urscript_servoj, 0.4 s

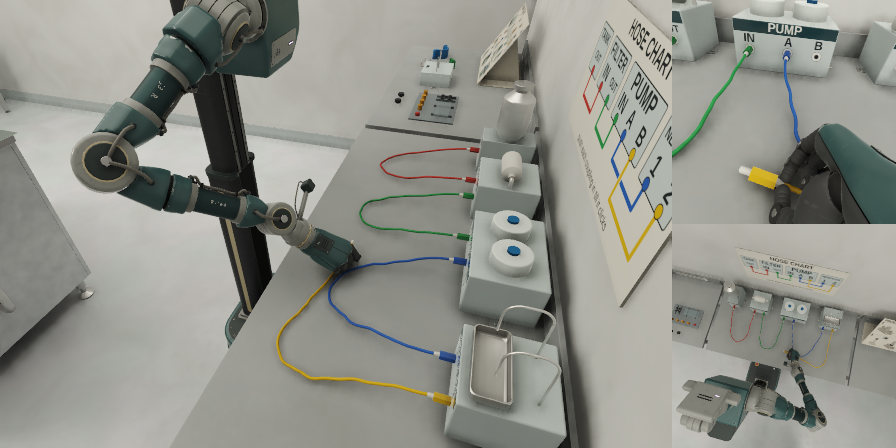R joints -31 60 -21 113 -1 -16 90, 335 -223 4, 11 50 -86, 98 -20 1, 0, tips 18 36 106, 19 52 108, 7 44 64, -10 41 58, -21 40 52. Torso joints 853. Base. Camera 543 -885 687, -25 73 -64, 95 32 -2
servoj([-0.5410, 1.0448, -0.3592, 1.9772, -0.0225, -0.2846, 1.5736])
rq_move(255)
set_thumb([0.018, 0.036, 0.106])
set_index([0.019, 0.052, 0.108])
set_middle([0.007, 0.044, 0.064])
set_ring([-0.010, 0.041, 0.058])
set_little([-0.021, 0.040, 0.052])
set_torso([0.853])
set_base([0.000, 0.000, 0.0000])

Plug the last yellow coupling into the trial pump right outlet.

servoj([-0.6140, 1.1249, -0.2355, 2.1170, 0.0364, -0.3897, 1.6492])
rq_move(254)
set_thumb([0.019, 0.046, 0.102])
set_index([0.021, 0.043, 0.103])
set_middle([0.007, 0.045, 0.062])
set_ring([-0.010, 0.041, 0.056])
set_little([-0.021, 0.041, 0.051])
set_base([0.000, 0.000, 0.0002])
